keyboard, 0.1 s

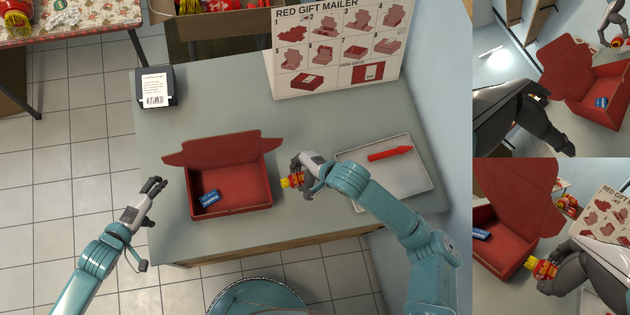R 170 1026 268, -21 95 -21, -25 16 96, 37, tips 15 19 124, 22 70 125, 4 70 125. L -209 1015 197, 26 91 33, -26 40 -88, 96, tips 15 12 123, 22 -106 124, 4 -106 126. Base. Camera 1952, 0 95 30, 100 0 0

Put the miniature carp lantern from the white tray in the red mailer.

R> a23 f1 s2 e1 x15
